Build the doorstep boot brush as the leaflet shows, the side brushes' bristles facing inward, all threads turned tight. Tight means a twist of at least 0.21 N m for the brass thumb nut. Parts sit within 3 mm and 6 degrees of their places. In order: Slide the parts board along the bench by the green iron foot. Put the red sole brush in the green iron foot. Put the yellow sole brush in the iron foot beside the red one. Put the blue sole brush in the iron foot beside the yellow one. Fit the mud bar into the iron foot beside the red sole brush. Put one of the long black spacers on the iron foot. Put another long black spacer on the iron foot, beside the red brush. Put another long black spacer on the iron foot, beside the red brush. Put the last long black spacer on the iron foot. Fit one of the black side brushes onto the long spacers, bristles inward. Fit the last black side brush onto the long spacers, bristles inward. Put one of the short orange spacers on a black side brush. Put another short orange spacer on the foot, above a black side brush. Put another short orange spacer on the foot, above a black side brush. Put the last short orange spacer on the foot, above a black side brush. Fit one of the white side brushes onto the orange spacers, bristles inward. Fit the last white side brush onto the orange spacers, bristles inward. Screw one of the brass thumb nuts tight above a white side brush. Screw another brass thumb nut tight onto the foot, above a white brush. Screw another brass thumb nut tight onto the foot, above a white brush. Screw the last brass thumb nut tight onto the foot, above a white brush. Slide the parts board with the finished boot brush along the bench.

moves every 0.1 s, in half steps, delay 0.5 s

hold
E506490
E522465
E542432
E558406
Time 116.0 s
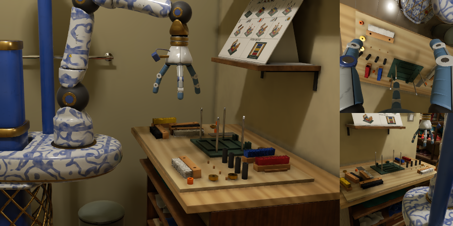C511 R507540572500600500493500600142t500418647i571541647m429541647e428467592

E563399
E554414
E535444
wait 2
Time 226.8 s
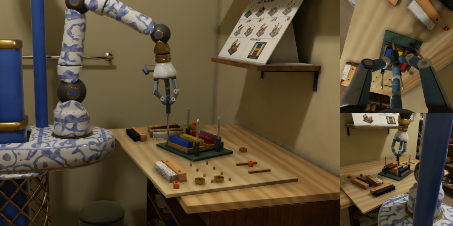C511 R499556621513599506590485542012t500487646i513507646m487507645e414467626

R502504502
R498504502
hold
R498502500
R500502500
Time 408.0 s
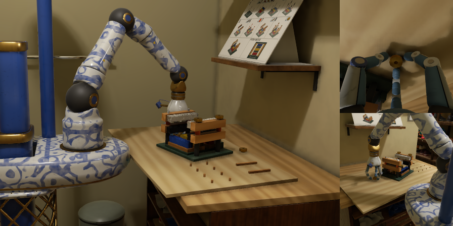C511 R509598659500600500583500556036t500474646i522513646m477513646e453483629

Rt500501500i498499499m503499499
Rt500504497i493496496m507496496
Rt500506497i490495495m510493495
R500496500t500507497
R500478500i491496496m509495496
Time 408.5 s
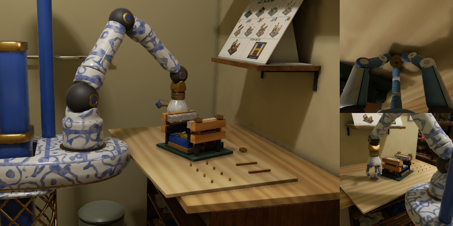C511 R509598659500600500583500556026t500480647i518510647m481511647e453483629

R500452500
R500422498500498500500e471474474
R499402492500494500500
R495398477500484500500t500507497i490496496m510494495
R489406456500472500500t500508497i489495495m511493495
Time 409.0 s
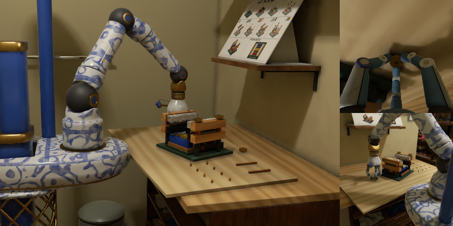C511 R509596659500600500583500556024t500480646i517509646m482510647e453483628

R484420434500456500500t500509496i488494494m512492494
R478434415498442502500
R474444400498432502500
R470450396498428500500
R471456402500432500500
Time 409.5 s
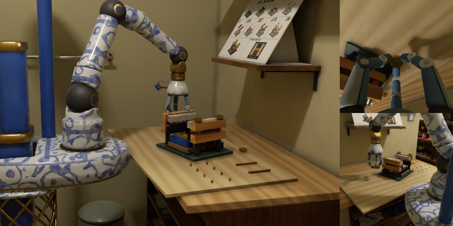C511 R508573654500600500576499565024t500480646i517509646m482510647e445474616

R478464417498442502500
R487486444498460502500
R491504471498478502500
R495510487
hold
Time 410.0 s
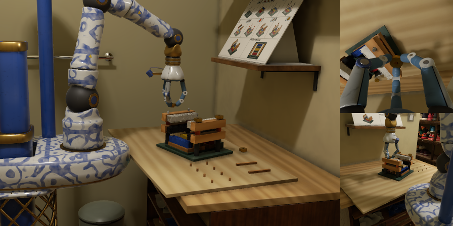C511 R501558630501600501528499596023t500481646i516509646m482510647e434467592

hold
hold
R500512498500500498500
R500524498501498494500i488495494
R500528498
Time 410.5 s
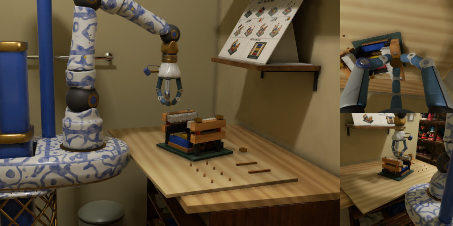C511 R499557622500600500509500600023t500481646i516509646m482510647e431466587

R500522498
R500512500t500507497i490497496m511493494
R500504500t500506498i492498497m509494496
hold
hold
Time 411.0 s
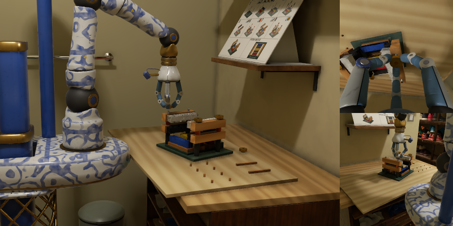C511 R499561621502600500508500600023t500481646i516509646m482510647e431466587

hold
R500500500500550502500t500507497i490497496m510494495
R502500500502600504500
R502500500502622504500t500508496i488496495m511493494
R502500500500622502500t500509496i487495494m513492493
R502500500500622500500t500510496i485495493m514491493
R500500500500622500500t500511495i484495492m514490492
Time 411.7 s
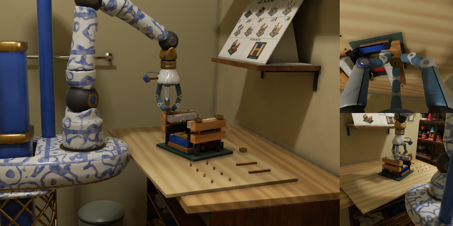C511 R499563621502600500512500599024t500480646i517509646m482510647e431466588

R500500498500624500500
R502500498498624500500
R500500498498622500500
R500500498500622500500
R500500498500622498500
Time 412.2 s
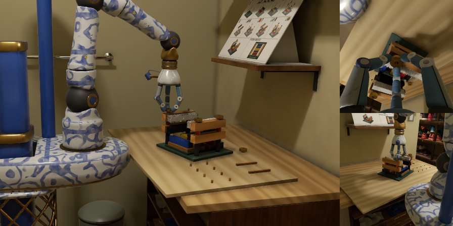C511 R499563622500600500593500537023t500481646i517508646m483510646e432467589

R500500498500622500500
R500500496500624500500
R498500496500624500500
R498500498498624500500
R498500498498622500500
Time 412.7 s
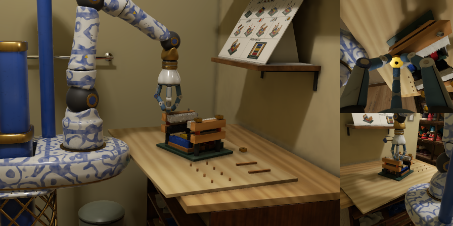C511 R499563622500600500575500433023t500481646i517508646m483510646e432467590

R498500498498622500500i484496493
R498500498500614500500
R498500500500574500500
R498500500500530500500
hold
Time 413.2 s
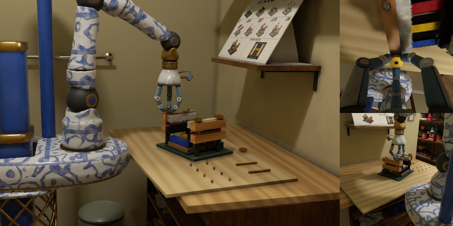C511 R500563622500600500474500404023t500481646i517508646m482510646e432467590

hold
R498500500500492500500t500508496i488497495m511493495
R498500500500476500500t500503499i496499499m504497499
R498500500500438500500t500499500i501500500m500501500
R498500500500400500500t500499500i501500500m499501500
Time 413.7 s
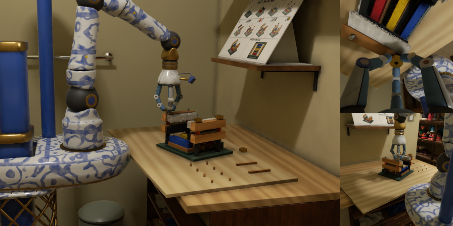C511 R500563621500600500420500440023t500481646i517509646m482510646e432467590

R498500500500380500500t500499500i502501500m499502500
R500500500500376500500t500499500m498502500
R500500500500376500500t500498499i502501499
R500500500500376500500i502500499
R500500500500376500500t500499500i501500500
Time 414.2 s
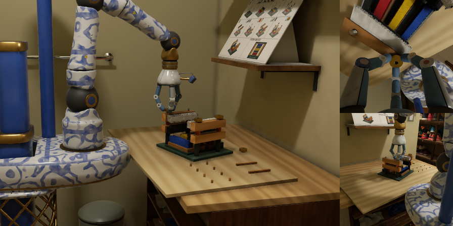C511 R500563621500600500441500419026t500479646i518509646m481510647e432467590

R500500500500376500500i502501501
R500500500500376502500t500499501
R500500500500376502500i501502500m499501500
R500500500500376500500t500499500
R500498500502376500500
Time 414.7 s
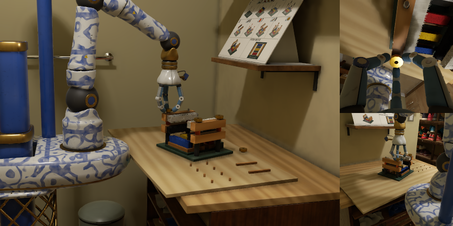C511 R499563621500600500546500411031t500476646i520511646m479512647e432467589

R500498498500376500500
R502500500500376500500
R500500500500376500500
R500500500500376500500
R500500500500376500500
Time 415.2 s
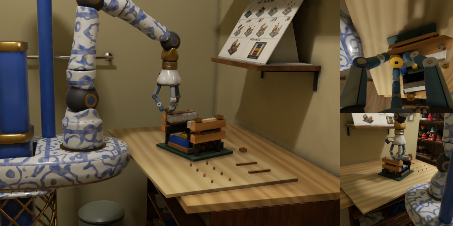C511 R499564621500600500600500502034t500475646i522513646m478513647e432467590

R500500500500376502500
R500500500500376500500
R500500500500376500500
R500498500500376500500
R500500500500376500500
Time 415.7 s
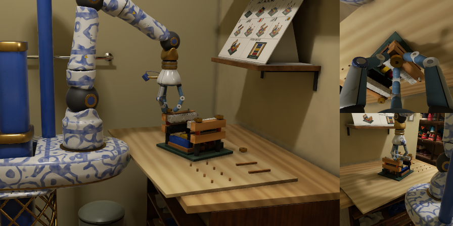C511 R499563621500600500542500591035t500475646i522513646m478513647e432467590

R500500500500376500500
R500500500500376500500t500502500i499499500m502499500
R500500500500376500500t500503499i497498499m504498498
R500500500500386500500t500501500i499499500m501499500
R500498500500426500500t500502499i497498499m504498499
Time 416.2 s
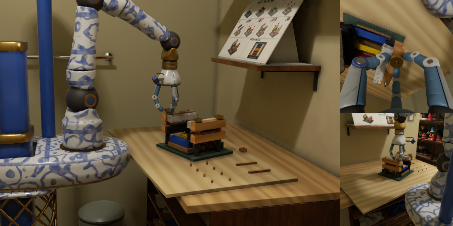C511 R499563621500600500437500577035t500475646i522513646m478513647e432467590

Rt500507498i492495497m509495497
Rt500501500i499499500m501499500
R500500498500500500500t500498501i502502501m497502501
Rt500497501i503502502
Rt500498501m497502501
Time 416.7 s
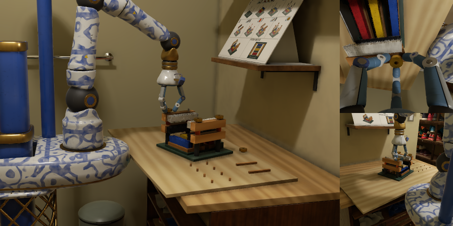C511 R499564621500600500401500483031t500477646i520512646m480511646e432467590

Rt500502500i499499500m502499500
R500500500500506500500t500505500i495497500m504498500
R500500500500520500500t500505500m505497500
R500500500500558500500t500499500i495497500m500499500
R500500500500598500500t500503498i497498498m503498498
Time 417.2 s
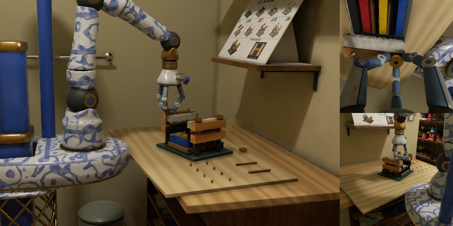C511 R499563621500600500403500477031t500476646i520512647m480512646e432467590

R500500500500620500500t500508496i491496495m509494495
R500500502500624500500t500512495i485494492m515491492
R500498502500624500500t500511496i484493492m516490492
R500498502500624500500m515490492
R500498500500624500500
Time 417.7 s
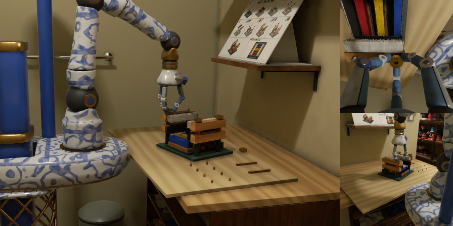C511 R499563621500600500400500506026t500478647i518508647m481512647e432467590

R502498500500624500500i483495492
R502498500500624500500
R502498500498626500500
R502498500498624500500m513489492
R502498500500624500500
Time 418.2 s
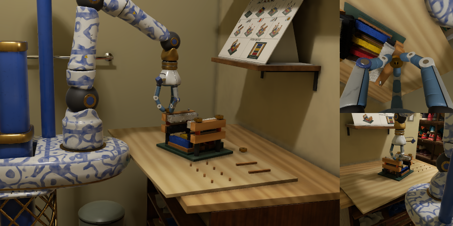C511 R499564621500600500461500592023t500481646i518507646m483512646e432467590

R502498498500624498500
R502498498500624498500
R502498498500624500500
R500498498500624500500t500511495i483496492m513490493
R500498496500626500500
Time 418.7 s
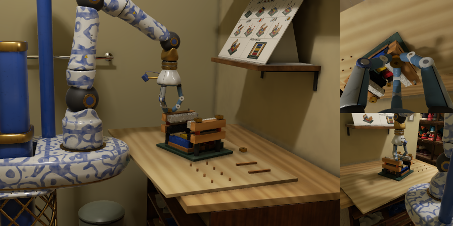C511 R499564622500600499566501576023t500481646i518507646m483511646e432467590

R500498496500626500500
R500500496500624500500
R500498496498624500500
R498498498498624500500
R498500498498624500500
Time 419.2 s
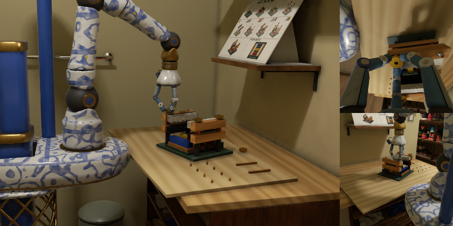C511 R499564622500600500597500474023t500481646i517507646m483511646e432467590

R498498498500624500500
R498498498500624500500
R498498498498624500500
R498498498498616500500i483497492m514490492
R498498500500576500500
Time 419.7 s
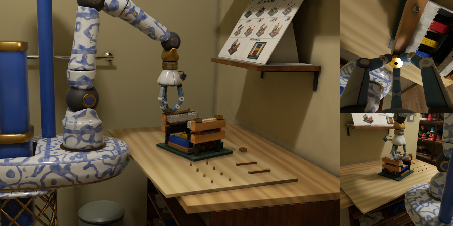C511 R500564622500600500519500402023t500481646i517507646m483511646e433467590

R498498500500530500500
hold
hold
R498498500500492500500t500508497i488497495m511492495
R498498500500478500500t500503499i496499499m504497499
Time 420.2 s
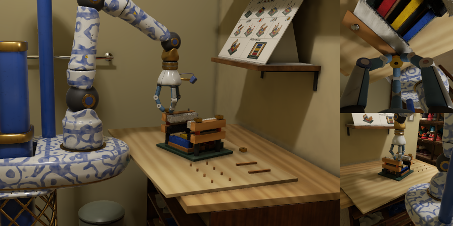C511 R500564621500600500424500435023t500481646i517508646m482511646e432467590

R498498500500438500500t500499500i501500500m500501500
R498498500500400500500t500499500i501500500m500501500
R498500500500378500500t500499499i501501499m499501499
R498500500500374500500t500498499i502501499m498502499
R498500500500376500500t500498500i503502500m497502500
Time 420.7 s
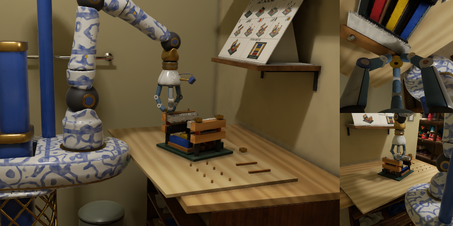C511 R500564621500600500422500438023t500481646i517508646m482511647e432467590

R500498500500376500500t500498500
R500500500500376502500t500499500i502501500m499500500
R500500500500376502500t500499500
R500500500502376500500i501501500
R500498500502376500500t500499500
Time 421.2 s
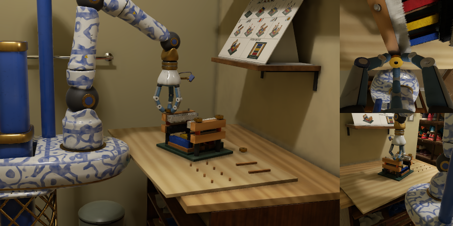C511 R499564621500600500504500400029t500478646i519510646m480512646e432467590

R500500500500376500500i500501500
R500500500500378500500
R500500500500376500500
R500498500500376500500
R500500500500376500500
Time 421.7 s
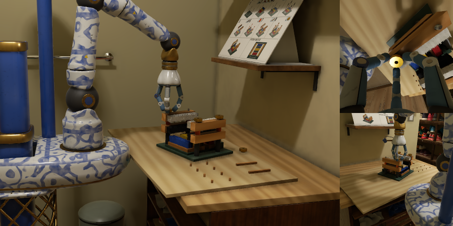C511 R499564621500600500586500449033t500476646i522511646m478513646e432467590

R500500500500376500500
R500500500500376500500i500501500
R500500500500376500500
R500500500500376500500
R500500500500376500500
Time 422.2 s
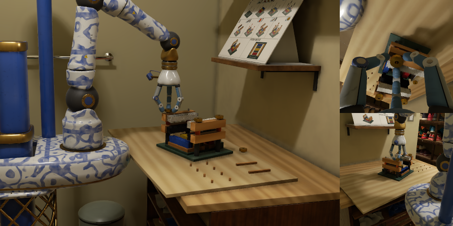C511 R499564621500600500577500564034t500475646i522512646m478513646e432467590

R500500500500378500500
R500498500500378500500
R500498500500376500500
R500500500500376500500t500501500i499499500m501499500
R500500500500376500500t500502500i497498499m504498499
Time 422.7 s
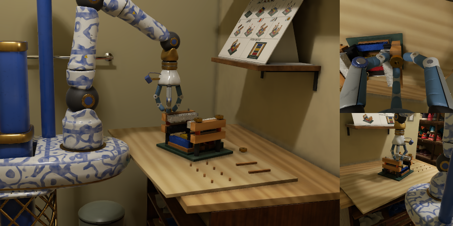C511 R499564621500600500476500597034t500475646i522513646m478513646e432467590

R500500500500384500500t500501500i499499500m501499500
R500500498500426500500t500503499i496497498m504497498
R500500498500472500500t500500501i501500501m499500501
Rm499501501
hold
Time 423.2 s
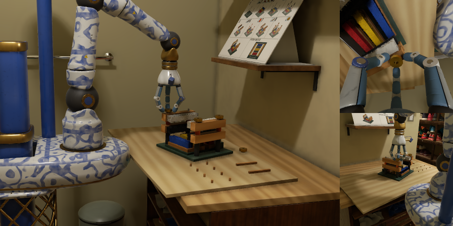C511 R499564621500600500402500522033t500476646i521513646m479512646e432467590

Rt500503500i498499500m502499500
R500498500500506500500t500506500i496498500m504498500
R500498500500518500500t500506500i496498500m504497500
R500500500500558500500t500500499i496498500m501500500
R500500500500598500500t500504498i496498498m504497498
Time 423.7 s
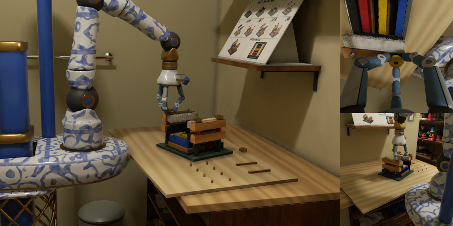C511 R499564621500600500403500478031t500477647i520512647m480512647e432467590

R500500500500620500500t500509496i490495495m510493495
R500500500500624500500t500514495i485492492m515489492
R500500500500624500500t500513494i485492492m515489491
R500500500498624500500
R500500500498624500500m513488492
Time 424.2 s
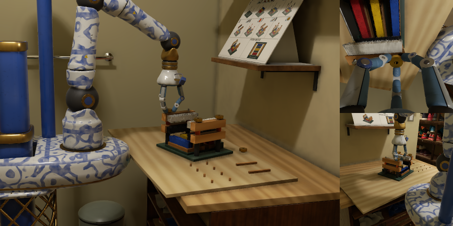C511 R499564621500600500401500517026t500479647i518510647m482512647e432467590

R500500500500624500500
R500498500500626500500
R502498500500624500500
R502500498500624500500
R500500498500624500500
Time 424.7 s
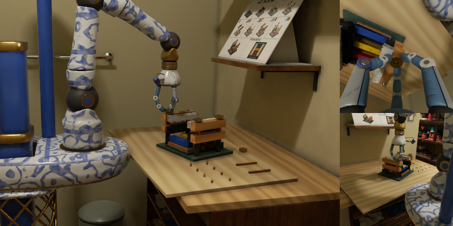C511 R499564621500600500471500596023t500481646i517510646m484512646e432467590

R500500498500624500500i485493492m512487492
R500498498500624500500
R500498498500624500500
R500500498500626500500
R500500498498626500500
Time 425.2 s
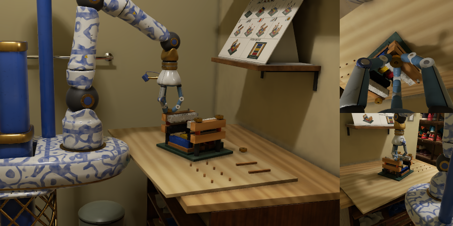C511 R499564622500600500574500568023t500481646i517509646m484512646e432467590

R500498498498624500500
R498498498500624500500
R498498498500624498500
R498500498500624500500
R498500498500624500500
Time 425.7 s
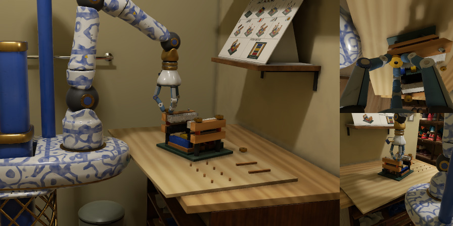C511 R499564622500600500593500463023t500481646i517510646m483511646e433467590

R498498500500626500500i486493493m512487493
R498498500498626500500
R498500500498624500500
R500500500500616500500
R500498500500574500500
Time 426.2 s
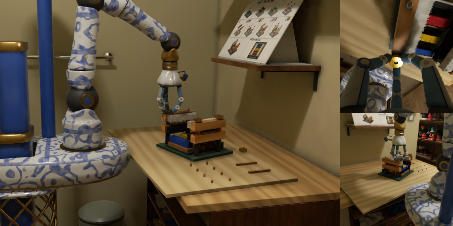C511 R500564621500600500508500400023t500480647i516510646m483510646e432467590

hold
R500500502500504500500
Ri488492493m513487491
Rt500509496i491493495m510491494
R500498502500492500500t500503499i497498499m503497499
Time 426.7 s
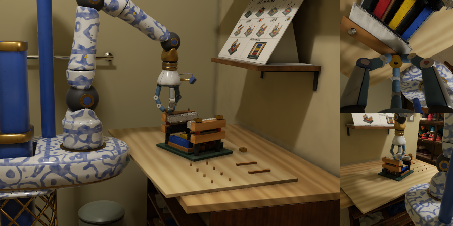C511 R499564621500600500421500438023t500480647i516510646m482510647e432467590

R500498500500478500500t500499500i500501500m499500500
R500498500500440500500t500499500i501501500m499501500
R500498500500400500500t500498500m499501500
R500500500500380500500t500498500i502500500m498501500
R498500500500378500500t500497500i503501500m497502500
R498500500500376500500
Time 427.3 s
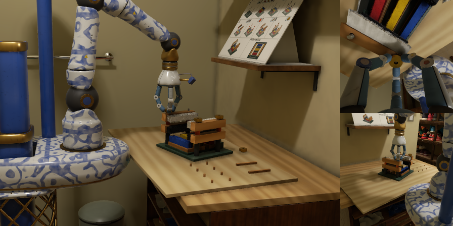C511 R499564621500600500424500435026t500479647i517511646m481510647e432467590

R500500500500376500500
R500500500502376500500i501500500
R500500500502376500500i501500500
R500500498500376500500i501500500
R500500500500376500500i501500500
